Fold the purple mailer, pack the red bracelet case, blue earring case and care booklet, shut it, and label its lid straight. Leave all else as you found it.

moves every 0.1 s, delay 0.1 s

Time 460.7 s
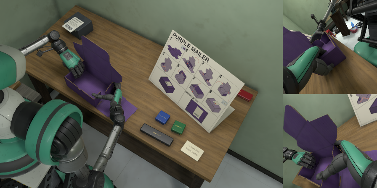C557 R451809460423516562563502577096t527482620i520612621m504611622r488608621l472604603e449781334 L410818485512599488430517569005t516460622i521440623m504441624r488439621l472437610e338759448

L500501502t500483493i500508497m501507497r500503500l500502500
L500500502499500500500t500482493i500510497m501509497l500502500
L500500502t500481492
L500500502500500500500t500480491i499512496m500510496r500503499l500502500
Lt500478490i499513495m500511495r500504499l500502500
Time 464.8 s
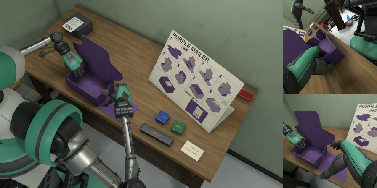C557 R463789436445576534548496587096t515487622i521607624m504609624r488608621l472605602e488750314 L410819485501600500429501571002t516459623i517441623m505443625r488444621l473444609e337758449

Rt500508502i500495501m500494502
Rt500494499i500504499m500499501
hold
hold
hold
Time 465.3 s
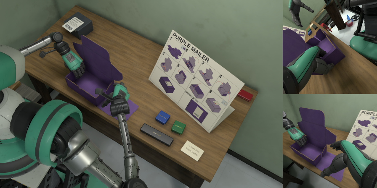C557 R462788435451582531545493589096t515490624i521605624m504606625r488607622l472605602e488749314 L410819485501600500429501571002t516459623i517441623m505443625r488444621l473444609e337758449

R501501502
R501501503 Lt503463478i503520491r500504499
hold
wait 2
Lt502463478i501519492
hold
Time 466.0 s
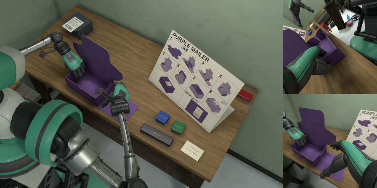C557 R462788436451582531545493589096t515488623i521606624m504606625r488607622l472605602e488750315 L410819485501600500429501570002t516459623i519441624m505443625r487444621l473444609e337758449

hold
Li499517492
hold
hold
Li497516493
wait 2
R493500504499500497500t500502501i500498501m500498500r500498500l500498501 Lt500464478i499518493r501505498
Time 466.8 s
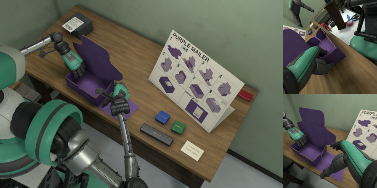C557 R462788436451582531545493589096t515488623i521606624m504606625r488607622l472605602e488750315 L410819486501600500429501570002t517459623i521441624m505442625r487444621l473444609e337758449

R485500508498501495500t500506502i500492502r500495500l500496502
R482500510497502494500t500501500i500495501r500499500l500499501
R482500510497502494500t500505501i500496500m500495500r500496500l500499501
R482499510497501494500t500504500r500496500
R482500510497501494500t500505501i500496500m500495500l500498501
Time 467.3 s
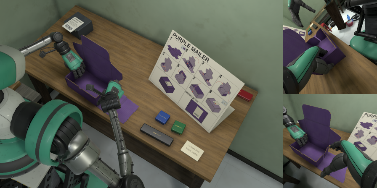C557 R455788439458586528546493589095t515491624i521599625m504603625r488603622l472602603e484758320 L410819486501600500429501570002t517459623i522441624m505442625r487444621l473444609e337758449

R482500510497501494500t500503500m500495500r500496500l500497502
R482500510498501494500i500495500m500495500r500496500l500496502
R482499510498501494500i500497500m500495500r500496500l500496502
R482500510497501494500t500502501i500496501m500498500r500494500l500494502
R482500510497501494500t501519501i500488501m500494500l500496502
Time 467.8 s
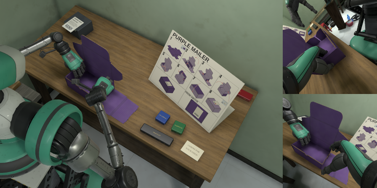C557 R446788443469592525547492588081t515498625i521593625m504594625r488596622l472597606e478768331 L410819486501600500429501570002t517459623i522441624m505442625r487444621l473444609e337758449

R483500510497502494500t500502499i500496500m500496500
R483500510497502494500t500502498m500495500r500496500l500497501
R482500510497501494500t500498500i500499500m500497500r500494500l500495501
R482500510498501494500t501519499i500487499m500491499l500496501
R482500510498501494500t500502500i500497500m500496500l500495500
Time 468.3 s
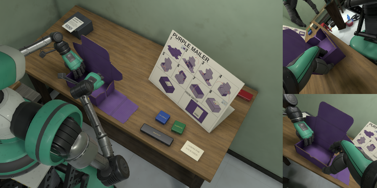C557 R437788448480596521549491587068t515505625i521587626m504588625r488588622l472589609e471775344 L410819486501600500429501570002t517459623i522441624m505442625r487444621l473444609e337758449

R482500510497501494500i500500499m500497500r500497500
R483500509497501495500t499496499i500503500l500498500e488504524
R489500506498501497500
hold
Rt500501500
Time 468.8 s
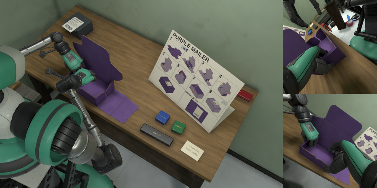C557 R429789452490598517550490586057t515510624i521582625m504583625r488583622l472585609e464778356 L410819486501600500429501570002t517459623i522441624m505442625r487444621l473444609e337758449

hold
hold
hold
R481505512499505498500t500501500r500497500l500497500
R461510523498510496500t501510500i500495500m500497500r500494500l500495500
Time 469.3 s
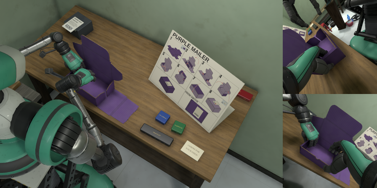C557 R428789453490598517551490586056t515511624i521582625m504583625r488583622l472585609e464778356 L410819486501600500429501570002t517459623i522441624m505443625r487444621l473444609e337758449

R451511529498512495500t500502500i500498500m500498500r500498500l500498500
R452511528499511495500t500504500i500495500m500495500r500496500l500496500
R458513525499510496500i500496500m500495500e464492535 Lt499464479
R467516521499508498500i500498500m500499500e479488533
R482519516500504499500t501514498i500493499m500497500e495490523
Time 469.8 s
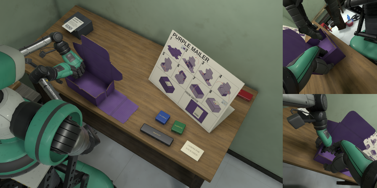C557 R405795466501599515566488574044t515517625i521576626m504577625r488577622l472578609e442778376 L410819486501600500429501570002t517459623i522441624m505442625r487444621l473444609e337758449

R493520510500501500500t500501500i500499500m500498500e505494513
R499513505e506497506
hold
hold
hold
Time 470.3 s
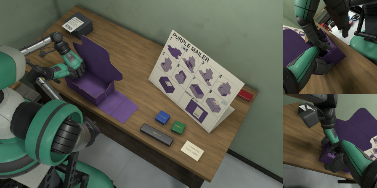C557 R402802470502599514568488573041t515519624i521575626m504575625r488576622l472578609e441775383 L410819486501600500429501570002t517459623i522441624m505442625r487444621l473444609e337758449

hold
R500504501e503499501
R500507501e505498503
R500508501e506498503
R500509500e505498503
R500512500
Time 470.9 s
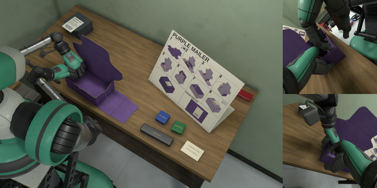C557 R402803470502599516567487573041t515519624i521575625m504575625r488576622l472578609e443774384 L410819486501600500429501570002t517459623i522441624m505443625r487444621l473444609e337758449

R501515500
R501515500
hold
hold
hold
